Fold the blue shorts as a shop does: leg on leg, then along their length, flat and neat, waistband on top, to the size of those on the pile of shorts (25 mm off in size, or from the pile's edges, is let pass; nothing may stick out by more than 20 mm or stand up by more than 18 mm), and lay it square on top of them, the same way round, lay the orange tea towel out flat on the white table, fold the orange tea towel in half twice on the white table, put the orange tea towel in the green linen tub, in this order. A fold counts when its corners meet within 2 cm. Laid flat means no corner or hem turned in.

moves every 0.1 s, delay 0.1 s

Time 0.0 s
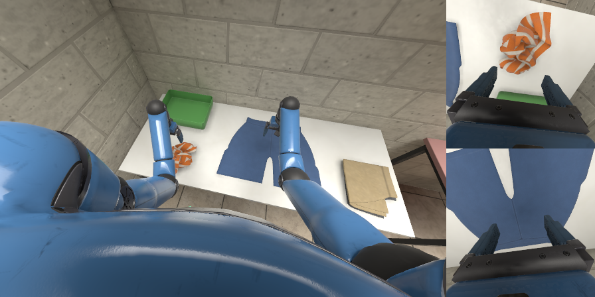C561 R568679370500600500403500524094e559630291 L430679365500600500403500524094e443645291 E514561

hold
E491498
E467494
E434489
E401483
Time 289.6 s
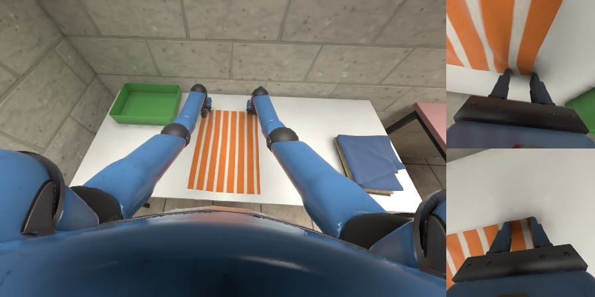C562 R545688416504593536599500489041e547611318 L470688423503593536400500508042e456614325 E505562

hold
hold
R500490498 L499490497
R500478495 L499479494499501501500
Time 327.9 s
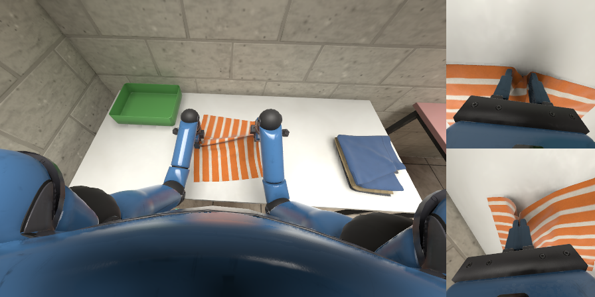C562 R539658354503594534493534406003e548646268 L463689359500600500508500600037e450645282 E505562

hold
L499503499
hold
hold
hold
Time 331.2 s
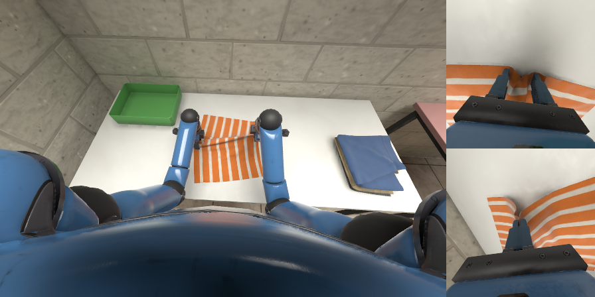C562 R539658354502594534493534406003e548646268 L463689360500600500508500600047e450645282 E505562

hold
hold
hold
L499504499
hold
L499503499
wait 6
L499504499
hold
L499503499
hold
L499503499500500500510
hold
hold
L498503499
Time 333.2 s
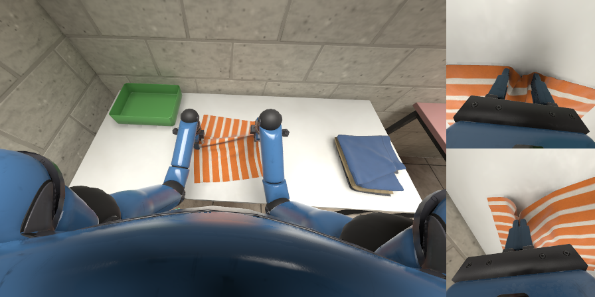C562 R539658354502594534493534406003e548646268 L463689360500600500508500600053e450645282 E505562

hold
hold
L499504499500500501511
hold
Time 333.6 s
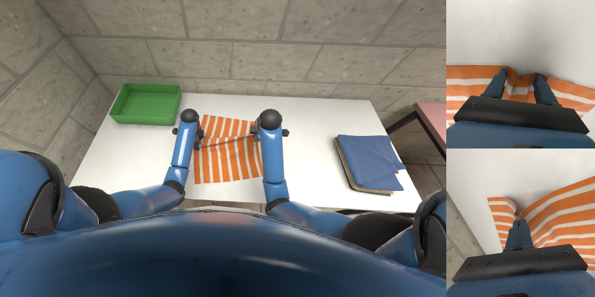C562 R539658354502594534493534406003e548646268 L463689360500600500508500600064e450645282 E505562

L499503499
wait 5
L499499499
L499495499
L499492499
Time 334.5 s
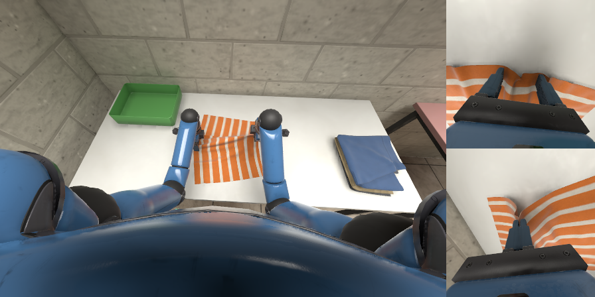C562 R539658354503594534493534406003e548646268 L463688359500600500508500600068e450645282 E505562

R500500499501500500500 L499491499500499500500
hold
L500498500
hold
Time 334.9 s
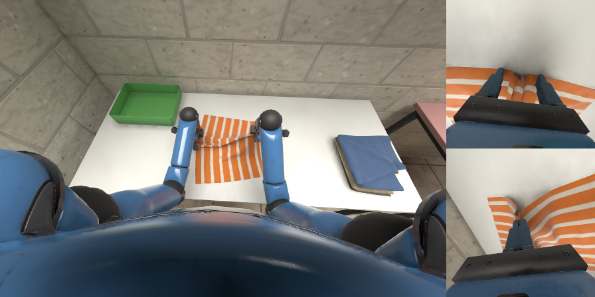C562 R539658354503594534493534406003e548647267 L462686359500600500507500600068e450645282 E505562

hold
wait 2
R500499500
L501500500500500499477
L504501498
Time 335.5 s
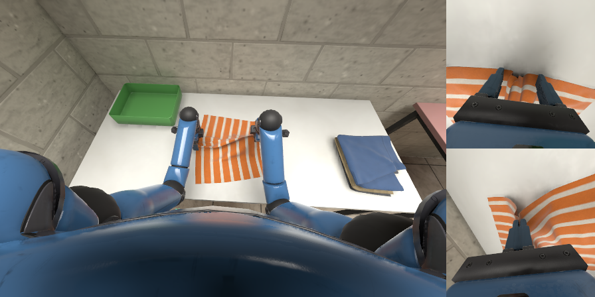C562 R539658354503594534493535406003e548647267 L462686359500600500507500600068e450645282 E505562

L505502498
L504501498500501500500
L501500499
hold
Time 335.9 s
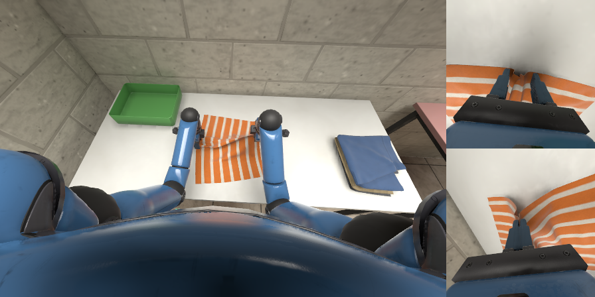C562 R539658354503594534493534406003e548647267 L464686358501600500508500600045e450645282 E505562

hold
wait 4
L500499499
hold
hold
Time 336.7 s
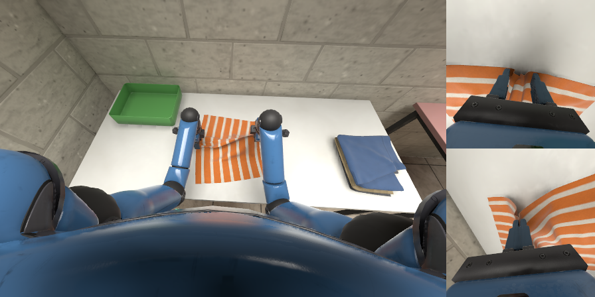C562 R539658354503594534493535406003e548647267 L464686358501600500508500600045e450645281 E505562

hold
L501502500
L501504500
L500505499
L500505499
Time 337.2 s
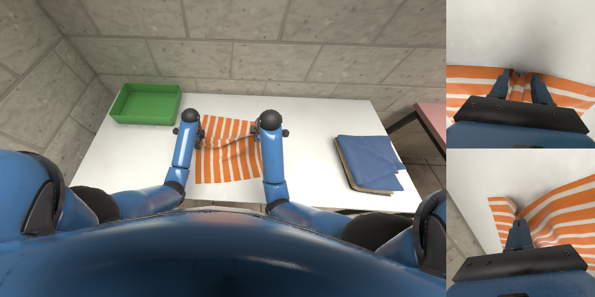C562 R539658354503594534493534406003e548647267 L464687358501600500508500600045e450645281 E505562

L500505500
L500506500
L500506500
L500500500
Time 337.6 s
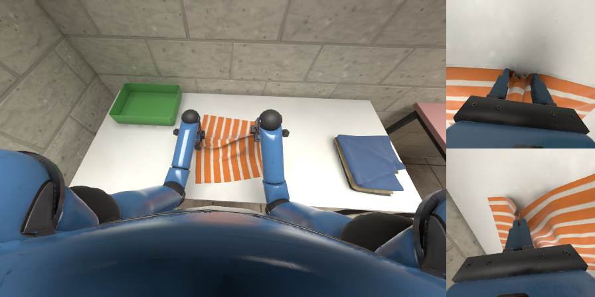C562 R539658354503594535493535406003e548647268 L464689358501600500508500600045e450645281 E505562

hold
hold
hold
hold
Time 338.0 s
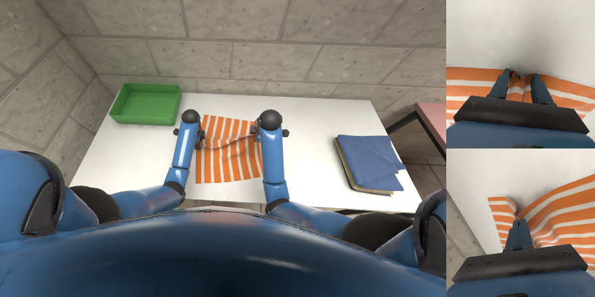C562 R539658354503594534493534406003e548647267 L464689358501600500508500600045e450645281 E505562

hold
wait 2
L500502500
L499503500500499501512
hold
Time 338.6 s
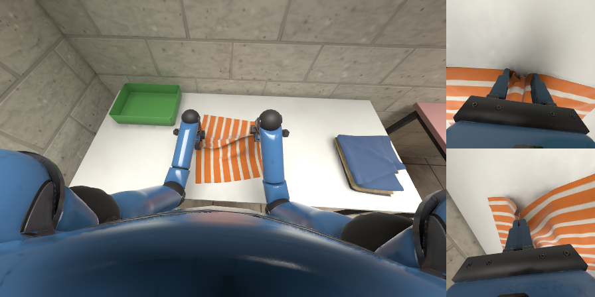C562 R539658354503594534493535406003e548647267 L464689358501600500508500600045e450645281 E505562

L499503500500500500524
L498503500
L498503499500500500524
L498503499
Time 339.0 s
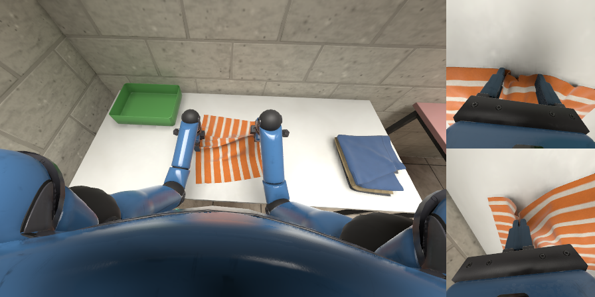C562 R539658354503594534493535406003e548647267 L464689358500600500507500600069e450645281 E505562

L498502499500500500513
hold
L498503500
hold
